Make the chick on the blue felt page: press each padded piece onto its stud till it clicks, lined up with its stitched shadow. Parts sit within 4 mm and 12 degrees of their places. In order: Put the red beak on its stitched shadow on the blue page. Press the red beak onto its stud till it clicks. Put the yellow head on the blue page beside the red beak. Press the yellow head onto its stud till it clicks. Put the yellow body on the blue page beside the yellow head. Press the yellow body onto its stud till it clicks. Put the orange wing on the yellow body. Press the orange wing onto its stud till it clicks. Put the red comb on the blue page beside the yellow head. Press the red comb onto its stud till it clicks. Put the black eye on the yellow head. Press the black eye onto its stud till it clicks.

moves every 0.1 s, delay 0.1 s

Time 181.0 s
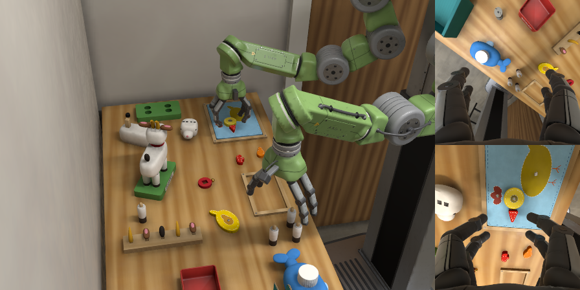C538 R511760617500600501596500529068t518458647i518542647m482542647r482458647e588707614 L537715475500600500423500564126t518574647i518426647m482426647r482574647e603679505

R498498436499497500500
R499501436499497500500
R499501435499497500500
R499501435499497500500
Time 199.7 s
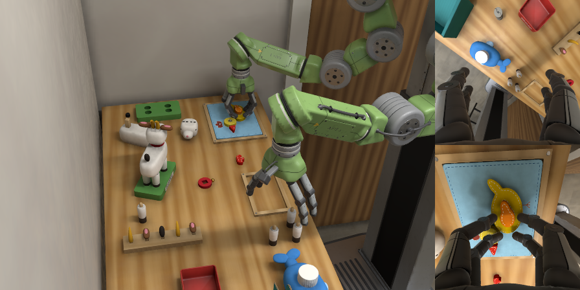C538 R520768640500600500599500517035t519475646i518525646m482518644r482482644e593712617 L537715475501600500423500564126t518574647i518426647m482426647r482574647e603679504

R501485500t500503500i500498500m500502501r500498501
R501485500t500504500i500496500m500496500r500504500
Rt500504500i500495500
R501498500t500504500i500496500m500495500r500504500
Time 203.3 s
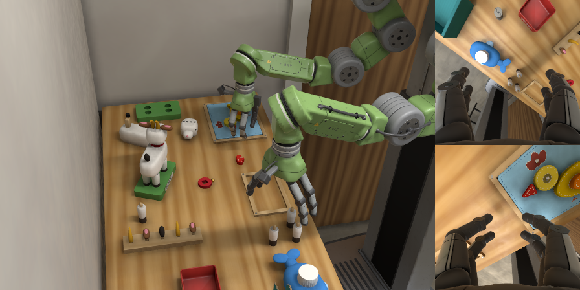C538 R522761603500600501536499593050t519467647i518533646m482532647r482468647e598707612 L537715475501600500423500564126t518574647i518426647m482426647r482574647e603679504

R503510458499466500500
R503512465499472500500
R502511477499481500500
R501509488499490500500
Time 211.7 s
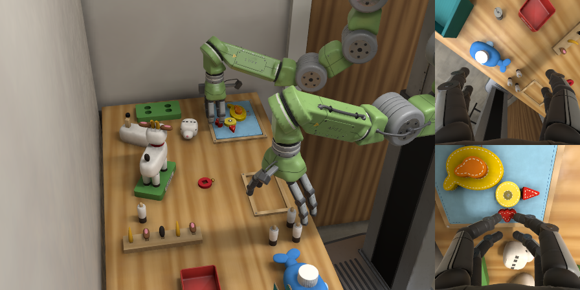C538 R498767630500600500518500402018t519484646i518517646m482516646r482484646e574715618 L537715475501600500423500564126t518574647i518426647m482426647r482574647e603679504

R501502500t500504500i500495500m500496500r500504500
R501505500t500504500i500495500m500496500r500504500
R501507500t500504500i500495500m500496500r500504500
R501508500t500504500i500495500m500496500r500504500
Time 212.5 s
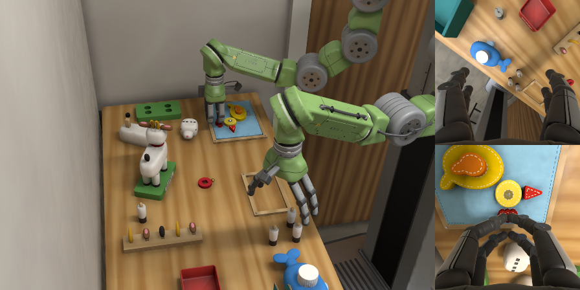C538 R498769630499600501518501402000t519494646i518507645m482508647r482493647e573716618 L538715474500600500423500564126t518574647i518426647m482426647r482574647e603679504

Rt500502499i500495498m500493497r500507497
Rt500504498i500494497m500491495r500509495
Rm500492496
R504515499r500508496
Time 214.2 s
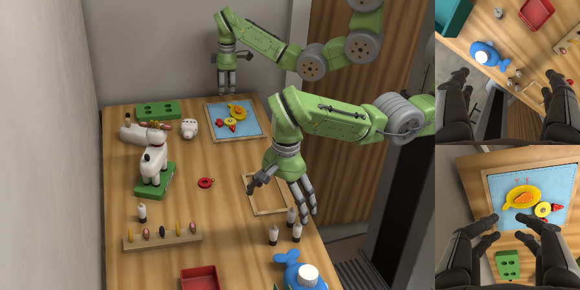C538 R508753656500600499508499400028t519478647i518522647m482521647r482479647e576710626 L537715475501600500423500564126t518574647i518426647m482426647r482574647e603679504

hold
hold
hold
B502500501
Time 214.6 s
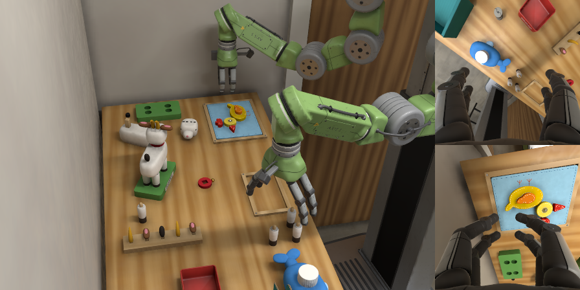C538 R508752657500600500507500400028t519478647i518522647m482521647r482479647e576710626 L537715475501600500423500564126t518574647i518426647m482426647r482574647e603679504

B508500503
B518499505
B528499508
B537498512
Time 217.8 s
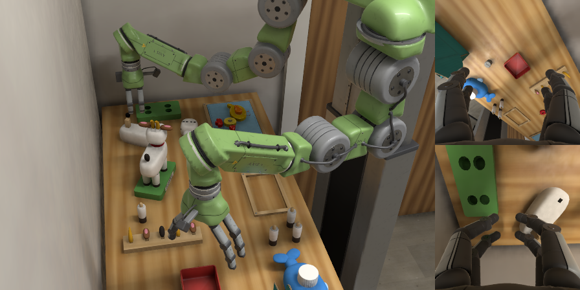C538 R430757632501600499517499402028t519478647i518522647m482521647r482479647e503707604 L495715443500600500415500553126t518574647i518426647m482426647r482574647e556679481

R467521534
R479518521501501502500
R490513511
R497507504
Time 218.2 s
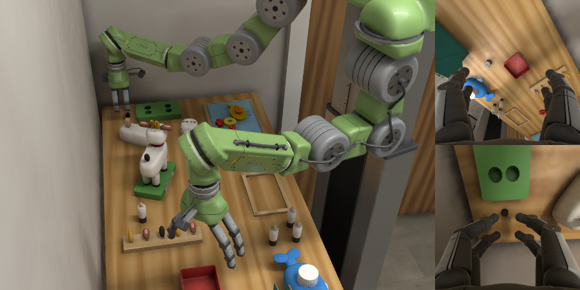C538 R417766645501600499515499401028t519478647i518522647m482521647r482479647e488699613 L495715443501600500415500553126t518574647i518426647m482426647r482574647e557679481

hold
hold
hold
hold
R502505500
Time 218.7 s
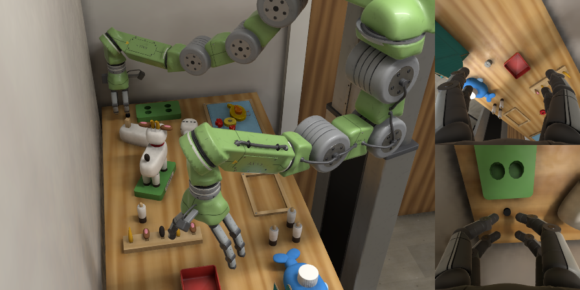C538 R417767645500600500515500401028t519478647i518522647m482521647r482479647e488699614 L495715443501600500415500553126t518574647i518426647m482426647r482574647e557679481

R502510500
R502513500
R501511500t500503500i500497500m500497500r500503500
R501509499t500508500i500491500m500491500r500508500
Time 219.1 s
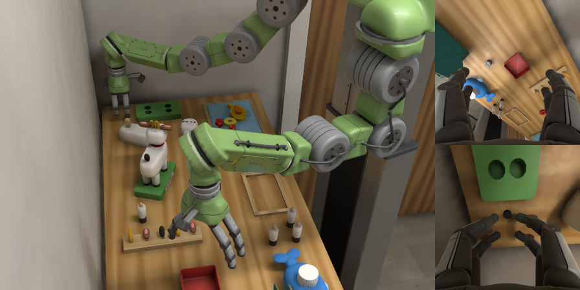C538 R417771646500600500515500401028t519478647i518522647m482521647r482479647e487699614 L495715443501600500415500553126t518574647i518426647m482426647r482574647e557679481

R501506499t500504500i500497500m500498500r500503500
Rt500505498i500492497m500492497r500508497
R501499500t500502500i500497500m500497500r500502500
Rt500504500i500496500m500496500r500504500
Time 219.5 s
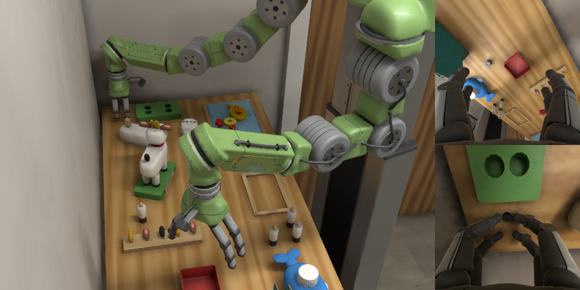C538 R417774645500600500515500401015t519484646i518516646m482515646r482485646e487699614 L495715443501600500415500553126t518574647i518426647m482426647r482574647e557679481

Rt500498501i500502501m500497501r500502501
Rt500501499i500497499m500497499r500502499
Rt500506497i500489495m500491496r500508496
Rt500513495i500481492m500484492r500516493
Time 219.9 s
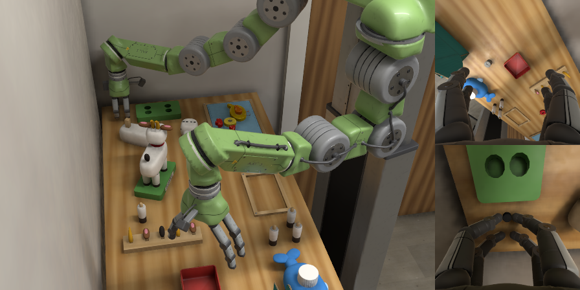C538 R417774646500600500515500401014t519485646i518515647m482511646r482488646e487699614 L495715443501600500415500553126t518574647i518426647m482426647r482574647e557679481

Rt500514495i500481492m500484493r500516493
Rm500488494
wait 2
R502498499
hold
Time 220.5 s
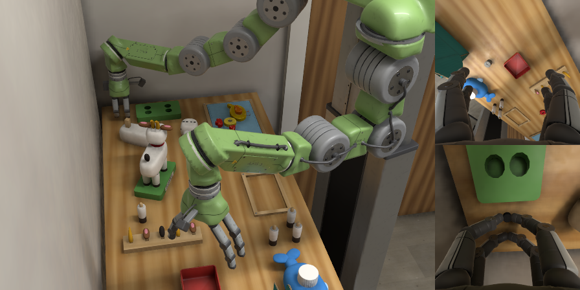C538 R417774645500600500515500401009t519487646i518512646m482505644r482494643e487699614 L495715443501600500415500553126t518574647i518426647m482426647r482574647e557679481

hold
hold
R501488500
R503476500500501500500
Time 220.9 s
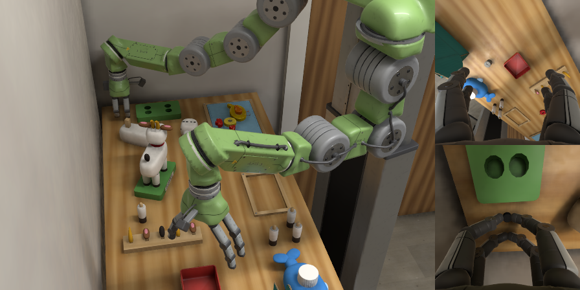C538 R417774645500600500515500401009t519487646i518512646m482505644r482494643e487700614 L495715443501600500415500553126t518574647i518426647m482426647r482574647e557679481

R515470498500505500500
R530472496500509500500
R545478494499514499500
R555483493499518499500
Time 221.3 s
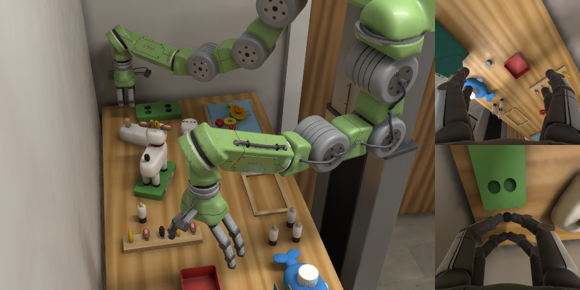C538 R424763645499600500506501400009t519487646i518512646m482505644r482494643e494703612 L495715443501600500415501553126t518574647i518426647m482426647r482574647e557679481

R561490493500519499500
R562494493500520499500
R562498493499520499500
R562500493499520499500
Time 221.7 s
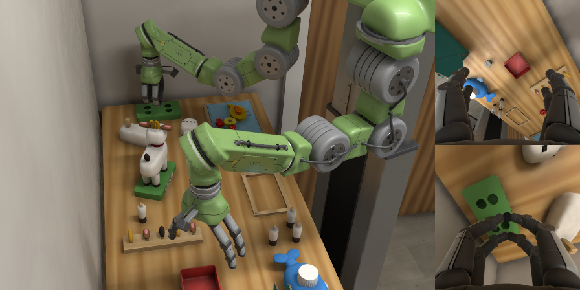C538 R449758642499600501479500402009t519487646i518512646m482505644r482494643e513713606 L495715443501600500415500553126t518574647i518426647m482426647r482574647e557679481

R563501493499520498500
R563502493500521498500
R563503493500521499500
R563504493499520499500
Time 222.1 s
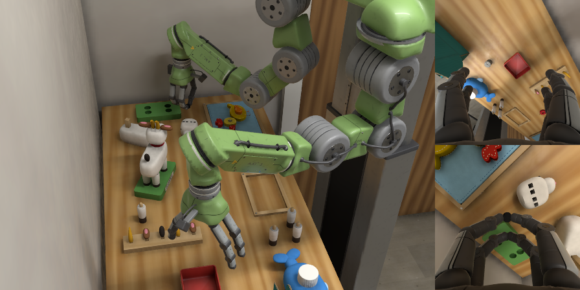C538 R474759639499600501451500413009t519487646i518512646m482505644r482494643e533717597 L495715443501600500415500553126t518574647i518426647m482426647r482574647e556679481

R563505493499520499500
R561506493500520499500
R553508494500517498500
R543509495499514498500
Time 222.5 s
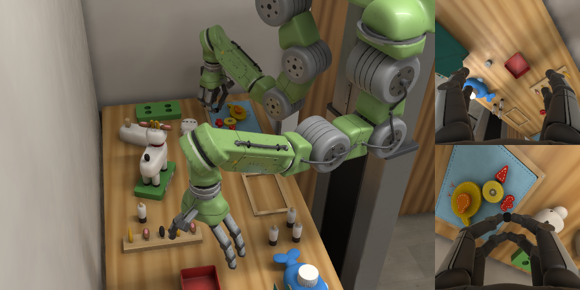C538 R499760636498600500429499430009t519487646i518512646m482505644r482494643e549719583 L495715443501600500415500553126t518574647i518426647m482426647r482574647e556679481

R528509497500509499500
R516507498500505499500
R507504500
hold
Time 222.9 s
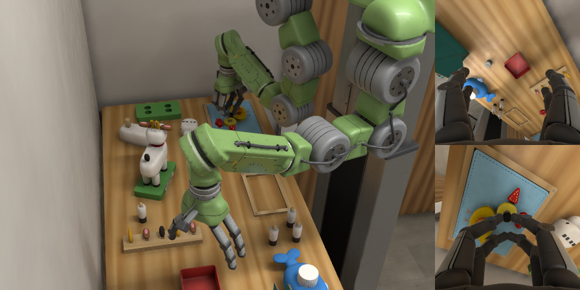C538 R509763635499600500421500438009t519487646i518512646m482505644r482494643e554719575 L495715443501600500415500553126t518574647i518426647m482426647r482574647e556679481

hold
R501500500
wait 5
R500501501
R500501502
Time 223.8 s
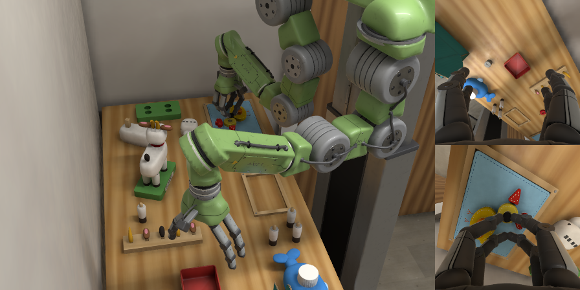C538 R510764635500600500421500438009t519487646i518512646m482505644r482494643e554719575 L495715443500600500415500553126t518574647i518426647m482426647r482574647e556679481

hold
hold
R501500500
R501501500
R499505501
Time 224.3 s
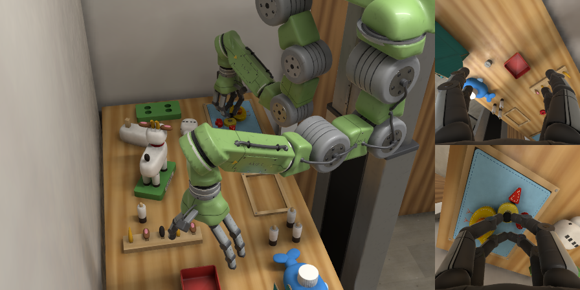C538 R509764635500600500421500438009t519487646i518512646m482505644r482494643e554719575 L495715443500600500415500553126t518574647i518426647m482426647r482574647e556679481

R498508502
R499508502
R500507501t500510496i500486495m500491496r500509496
R500505501t500503499i500495499m500497499r500503499
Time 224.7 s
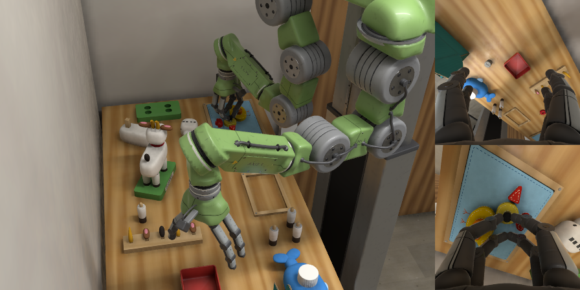C538 R509767635500600500421500438009t519487646i518512646m482505644r482494643e554720576 L495715443500600500415500553126t518574647i518426647m482426647r482574647e556679481

R501503500t500499500i500501500m500501500r500499500
Rt500499500m500501500r500499500
Rt500498500i500501500m500502500r500498500
R501501501t500498500i500502500m500502500r500498500
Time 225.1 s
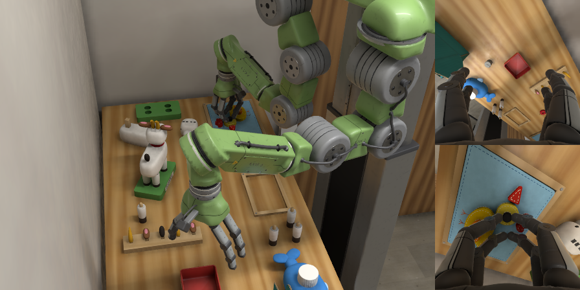C538 R509768635500600500421500438013t519485646i518514646m482507644r482492644e554720575 L495715443500600500415500553126t518574647i518426647m482426647r482574647e556679481

Rt500495500i500505500m500506501r500494501
Ri500506500m500509501r500492501
Rt500495500i500506500m500509501r500492501
Ri500505500m500507501r500494501
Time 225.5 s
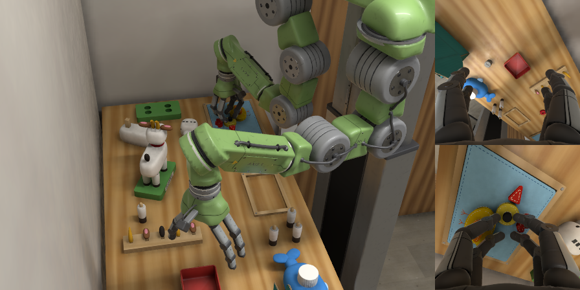C538 R509768636500600500421500438021t519481646i518518646m482514645r482486645e554720575 L495715443500600500415500553126t518574647i518426647m482426647r482574647e556679481

R501493500t500500501m500504501r500496501
R501485500t500501500i500502501m500501501r500499501
R501486500t500505500i500497501m500497501r500503501
R501492501t500505500
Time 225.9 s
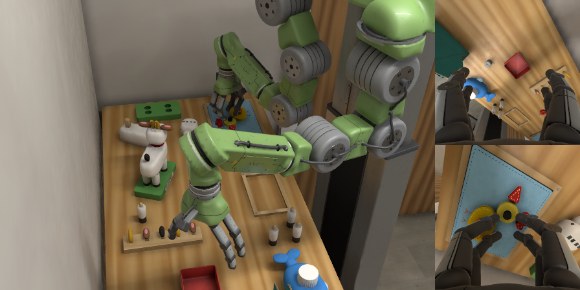C538 R509765636500600500421500438026t519480647i518522646m482519646r482481646e554720576 L495715443501600500415500553126t518574647i518426647m482426647r482574647e556679481

Rt500505500i500495500m500495500r500504500
Rt500505500i500494500m500495500r500505500
R501500500t500505500i500494500m500495500r500505500
Rt500505500i500495500m500495500r500505500
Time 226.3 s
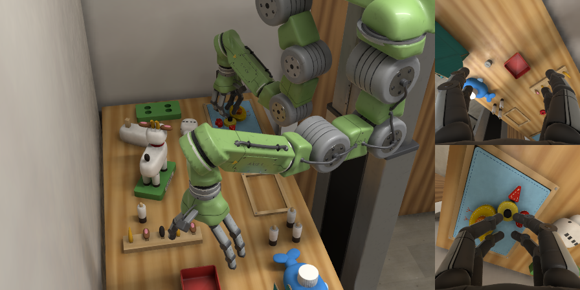C538 R509764636500600500422500438013t519487647i518516647m482513647r482487647e554719576 L495715443500600500415500553126t518574647i518426647m482426647r482574647e556679481

Rt500505500i500494500m500495500r500505500
Rt500505500i500494500m500495500r500505500
R501501500t500505500i500494500m500495500r500505500
R501503500i500494500m500496500r500504500
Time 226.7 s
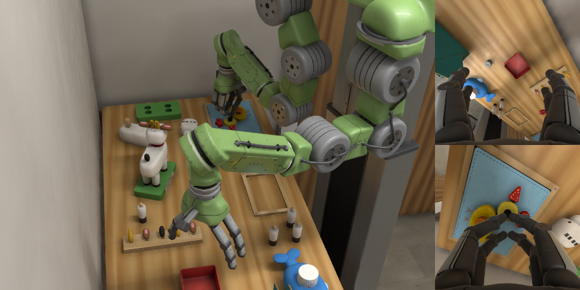C538 R509764636500600500421500438000t519493647i518509647m482507647r482492647e554719576 L495715443500600500415500553126t518574647i518426647m482426647r482574647e556679481

R501505500t500506497i500490495m500490495r500510495
R501507501t500518490i500473485m500473485r500526485
R501508500t500517491i500476486m500475486r500524486
R501510500t500522487i500469480m500468479r500532480
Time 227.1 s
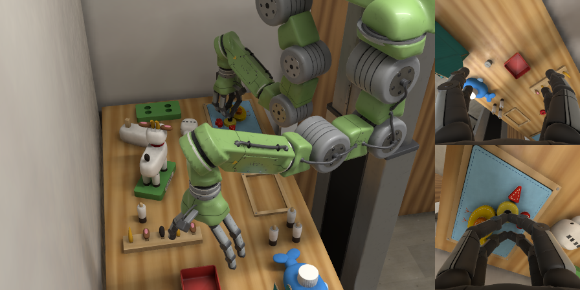C538 R509765636500600500421500438000t519496646i518506646m482505646r482495646e554720576 L495715443500600500415500553126t518574647i518426647m482426647r482574647e556679481

R501512499t500532477i500457464m500456462r500544463
R502514499
R502515499i500457465m500456463
hold
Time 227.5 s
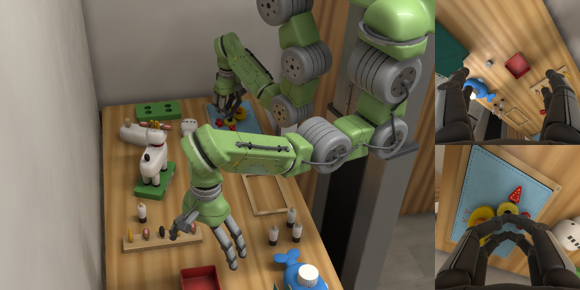C538 R509766636500600500421500438000t519497645i518506645m482504646r482495646e554720576 L496715442500600500415500553126t518574647i518426647m482426647r482574647e556679481

hold
hold
R501507500t499529480i500458467m500458464r500542465
R501500500t499513491i500475484m500475482r500525482
R501491500t500482502i500511500m500511499r500489499
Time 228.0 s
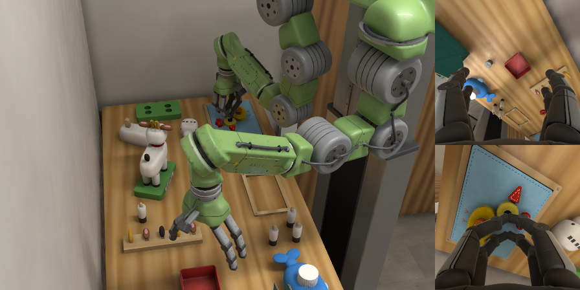C538 R509766636500600500421500438000t519497644i518506645m482504646r482495646e553720576 L496715442500600500415500553126t518574647i518426647m482426647r482574647e556679481

R503480501t500465502i500535502m500536501r500464501
R511469502i500538503m500537502r500463502
R519465503t500477500
R517468503
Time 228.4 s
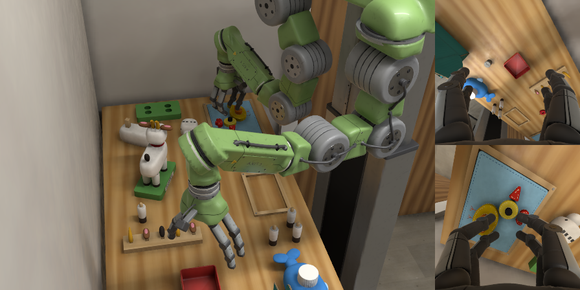C538 R510759636500600500422500438048t518467647i518531647m482530647r482469647e553717576 L495715443501600500415501553126t518574647i518426647m482426647r482574647e556679481

R510475502t500495500
R504486502m500502500
hold
R501500501
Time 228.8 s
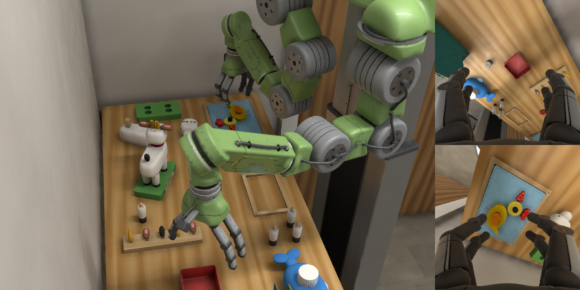C538 R515748637500600500422500438069t518457647i518543647m482542647r482458647e552711575 L495715443500600500415500553126t518574647i518426647m482426647r482574647e556679481

hold
hold
hold
hold
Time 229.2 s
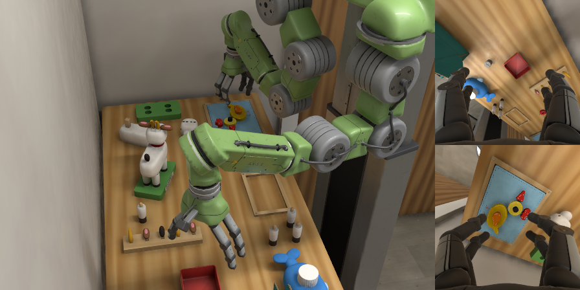C538 R515748637500600500422500438070t518457647i518543647m482542647r482457647e552711575 L495715443500600500415500553126t518574647i518426647m482426647r482574647e556679481

hold
hold
hold
hold
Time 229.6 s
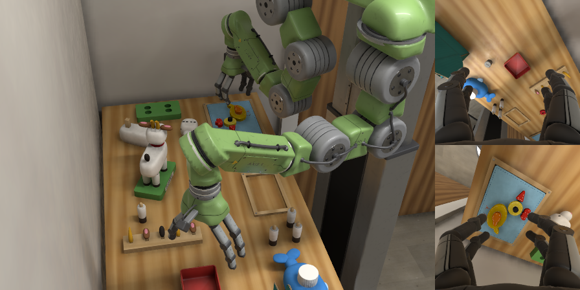C538 R515748637500600500422500438070t518457647i518543647m482542647r482457647e552711575 L495715443500600500415500553126t518574647i518426647m482426647r482574647e556679481

done
